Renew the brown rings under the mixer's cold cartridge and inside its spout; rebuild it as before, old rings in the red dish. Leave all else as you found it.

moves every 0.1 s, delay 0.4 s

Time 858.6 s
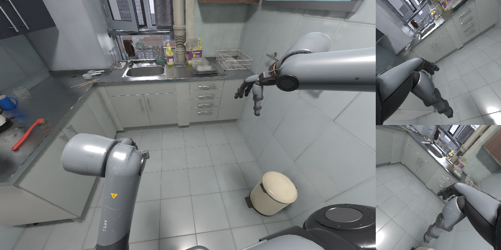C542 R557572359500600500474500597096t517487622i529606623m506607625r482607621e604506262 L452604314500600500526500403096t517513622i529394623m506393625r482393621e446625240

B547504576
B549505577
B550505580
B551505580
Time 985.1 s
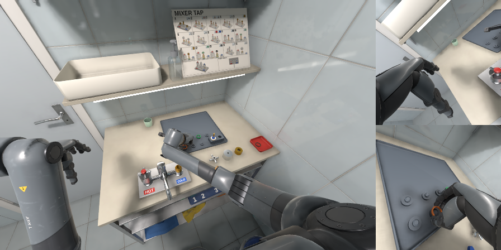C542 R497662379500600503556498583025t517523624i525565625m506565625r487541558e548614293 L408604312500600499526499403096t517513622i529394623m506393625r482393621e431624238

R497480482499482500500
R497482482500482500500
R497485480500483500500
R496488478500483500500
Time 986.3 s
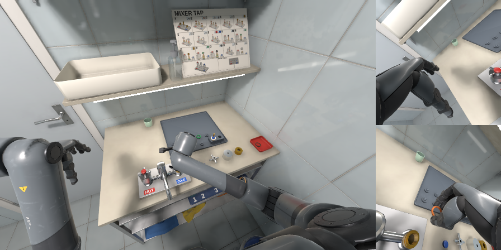C542 R492643353499600503486497599025t517523624i525565625m506565625r487542557e573616283 L408604312500600499526499403096t517513622i529394623m506393625r482393621e431624238

R497507482499494500500t500513497r500501499
hold
R500501499
hold
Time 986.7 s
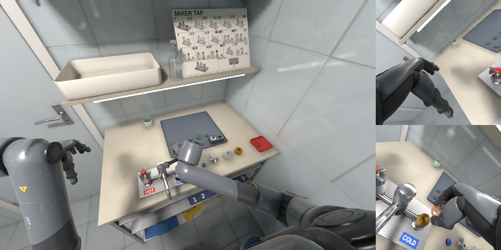C542 R490646341499600503463497593025t517523624i525565625m506565625r487542557e580615279 L408604312500600499526499403096t517513622i529394623m506393625r482393621e430624238

hold
R500503501
R499506502
R498507502
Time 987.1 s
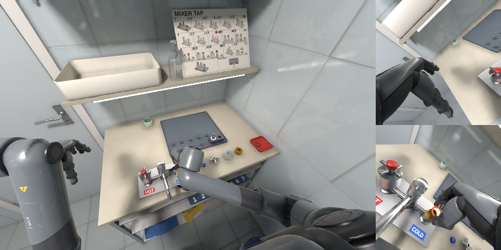C542 R489647338499600502460498592025t516523623i525565625m506565625r486543556e581616278 L408604312500600499526499403096t517513622i529394623m506393625r482393621e431624238

R499506501
R500506500
R501506500
R500504501501500500500
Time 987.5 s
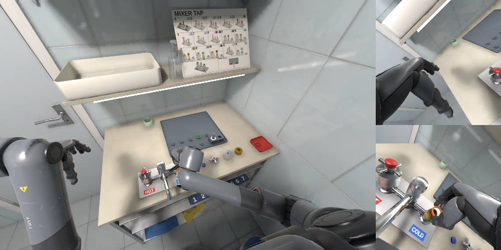C542 R489649339499600502460498592025t516523623i525565625m506565625r486543556e580616278 L408604312500600499526499403096t517513622i529394623m506393625r482393621e431624238

R499502502
hold
R499501499
R499501498
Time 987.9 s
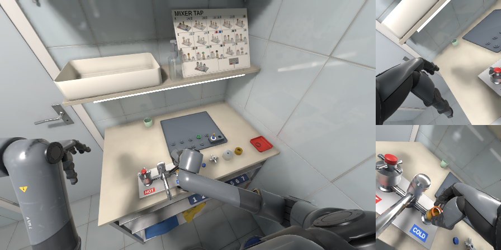C542 R489651339499600502460498592025t516523623i525565625m506565625r486543556e580616278 L408604312500600499526499403096t517513622i529394623m506393625r482393621e431624238

R500501497
R502501498
R503501500
R502501502
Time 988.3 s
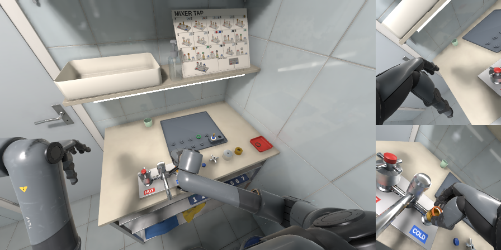C542 R489651339499600503460497592025t515523623i525565625m506565625r486543556e580616278 L408604312500600499526499403096t517513622i529394623m506393625r482393621e431624238

R501501502t502512498
R500501502
R499500502
R498501501
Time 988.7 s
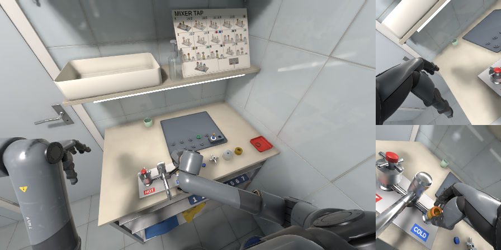C542 R489652339499600502460497592025t515523623i525565625m506565625r486543556e581616277 L408604312500600499526499403096t517513622i529394623m506393625r482393621e431624238

hold
R500501500
R501502500
hold
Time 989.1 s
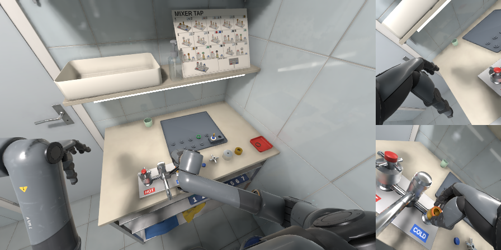C542 R489652339499600502460497592025t516522624i525564625m506564624r486543556e580616278 L408604312500600499526499403096t517513622i529394623m506393625r482393621e431624238

hold
Rt501510498i500496499m500497499
Rt500503500i500499500m500499500
Rt500499500i500501500m500501500
Rt500499500i500501500m500501500
Rt500498500i500502500m500502500
Rt500498500i500502500m500503500
Rt500495500i501507500m500507500r500499502
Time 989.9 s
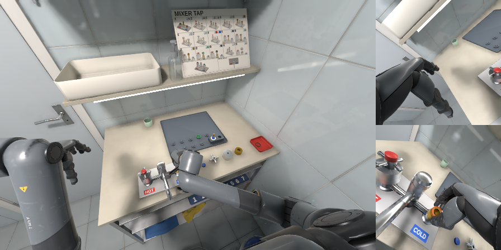C542 R489652339499600503460497592027t516521624i525565625m506565625r486543556e580616277 L408604312500600499526499403096t517513622i529394623m506393625r482393621e431624238

Rt501493500i501511500m500511500r500499505
Rt501496500r500497506
Rt501500500r500498506
Rr500499505
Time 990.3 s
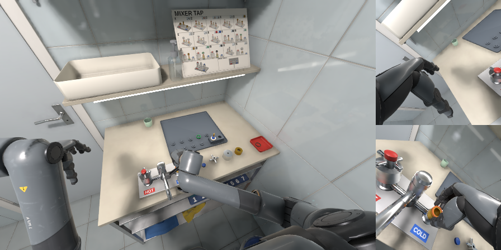C542 R489653339499600502460497592034t516518624i525568625m506569625r486543557e580616277 L408604312500600499526499403096t517513622i529394623m506393625r482393621e431624238

Rr500500504
R500498500
R500491499
R501483501
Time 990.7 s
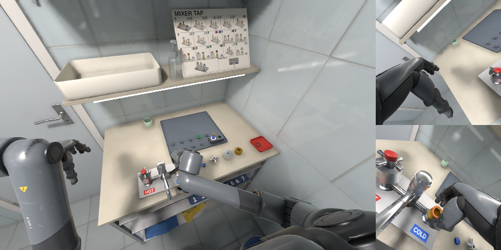C542 R489653339499600502460497592046t517515624i526577625m506578625r487540564e580616277 L408604312500600499526499403096t517513622i529394623m506393625r482393621e431624238

R508482509
R517486518
R525489526
R531491532e519486508
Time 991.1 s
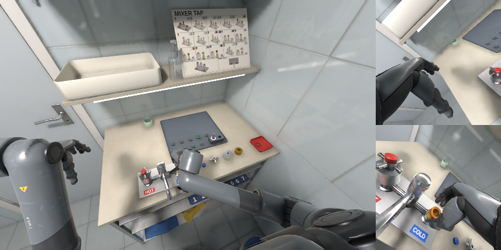C542 R489649339499600502460497592045t517516624i526578625m506578625r487540566e580616278 L408604312500600499526499403096t517513622i529394623m506393625r482393621e431624238

R534493536e520484508
R535494537e518484506
R535496537501500501500e516485505
R536498537
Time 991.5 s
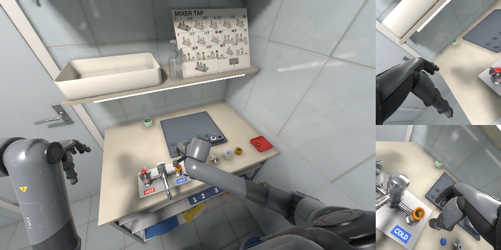C542 R499644350499600502460497592045t517516624i526578625m506578625r487540566e586611281 L408604312500600499526499403096t517513622i529394623m506393625r482393621e431624238

R536499538
R535500538
R535502537
R534503536
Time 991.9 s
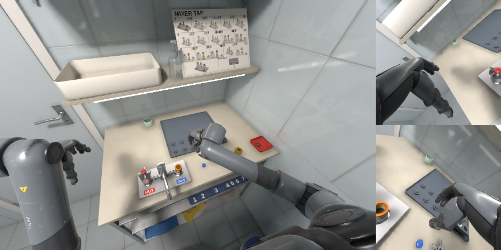C542 R515642366498600503460497591045t517516624i526578625m506578625r487540566e593605284 L408604312500600499526499403096t517513622i529394623m506393625r482393621e431624238

R532503534501500501500
R529503530
R523505524
R517506518
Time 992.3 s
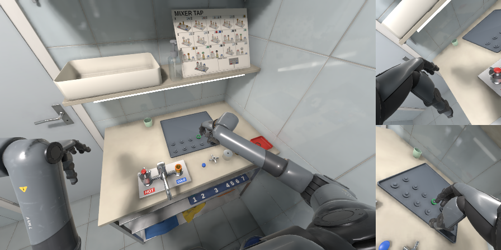C542 R531643382498600503460497591045t517516624i526578625m506578625r487540566e596599288 L408604312500600499526499403096t517513622i529394623m506393625r482393621e431624238

R509504510
hold
hold
R500500499
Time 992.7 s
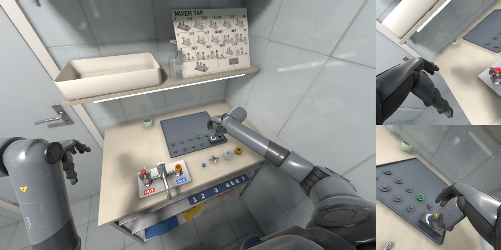C542 R541645393497600503460496591045t517516624i526578625m506578625r487540566e596596291 L408604312500600499526499403096t517513622i529394623m506393625r482393621e430624238

R500501499t500503500i500496500m500497500
R500507500t500505500i499494500m500495500
R500513500500501500500t500502500i500498500m500498500
R501516499t500505499i500498499m500498499
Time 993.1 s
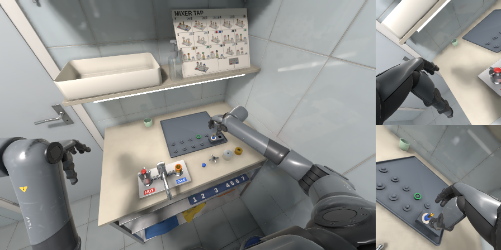C542 R542645394497600504460496591045t517516624i526578625m506578625r487540566e596596292 L408604312500600499526499403096t517513622i529394623m506393625r482393621e431624238

R500516499t500502500i500499500m500498500
R500517500t500503500i500497500m500498500
R500516500t500507499i500495500m500496500r500500498
R500513500t499500500i500500499m500499500r500500501
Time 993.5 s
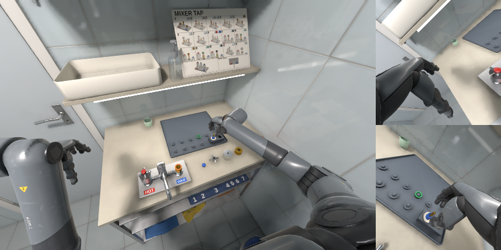C542 R542650394497600504461496592037t517520624i526573625m506574624r487540566e595598291 L408604312500600499526499403096t517513622i529394623m506393625r482393621e431624238

R500510500t500498500i500502500r500500501
R500507500
R500505500m500501500
hold
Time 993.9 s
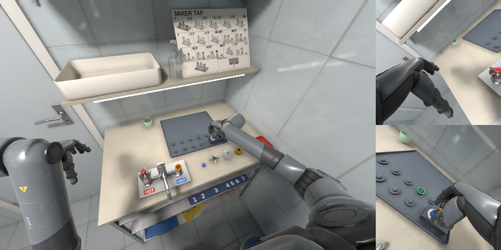C542 R542657394497600503461496592028t517525623i526569624m506571624r487540566e593600291 L408604312500600499526499403096t517513622i529394623m506393625r482393621e431624238

hold
hold
Rt500505500i500495500m500495500
hold
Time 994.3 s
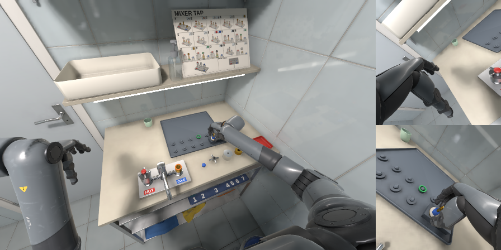C542 R542659394497600504461496592034t517522624i526572625m506572624r487540567e592601291 L408604312500600499526499403096t517513622i529394623m506393625r482393621e431624238

Rt500505500i500495500m500495500
Rt500504500i500495500m500495500
Rt500504500i500495500m500495500
Rt500504500i500495500m500495500
Rt500504500i500495500m500495500
Rt500504500i500495500m500495500
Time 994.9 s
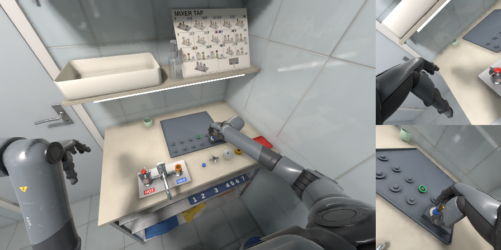C542 R542659394497600504461496592023t517527624i525567625m506567624r487540567e592601291 L408604312500600499526499403096t517513622i529394623m506393625r482393621e431624238

Rt500504500i499494500m500495500
Rt500503499i500498499m500499499
Rt501511497i500496498m500496498r500500498
Rt502518494i499493497m500493496r500500497
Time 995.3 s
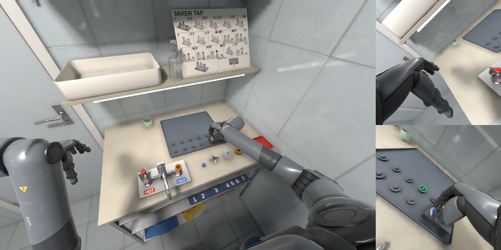C542 R542659394497600504461496592013t517531624i525561625m506560625r487540567e592601291 L408604312500600499526499403096t517513622i529394623m506393625r482393621e431624238

R500499499t502519493i499491497m500492496r500500497
R500496499t502519494i499489497m500490496r500500497
R500493500t501518494i499489496r500500497
R500491500r500500497
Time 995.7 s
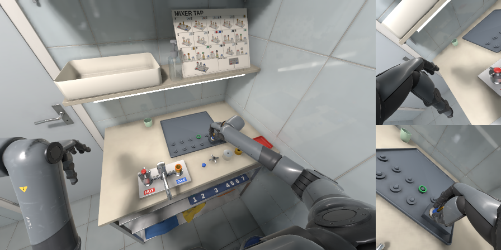C542 R542659394497600504461496592010t517533624i525559625m506559625r487540566e592601291 L408604312500600499526499403096t517513622i529394623m506393625r482393621e431624238

R500488500m500491496r500500497
R500483500
R496480496r500501497
R490481489
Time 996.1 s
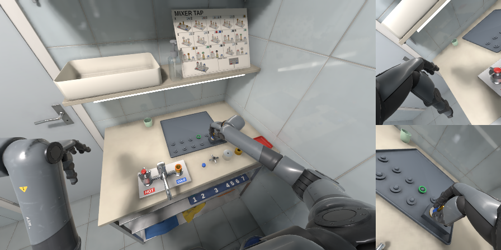C542 R542657394497600504461496592008t517533623i525559625m506558625r487540562e593600290 L408604312500600499526499403096t517513622i529394623m506393625r482393621e430624238

R482483479e508499493
R473484471r500501499
R468486465500500499500
R465486462
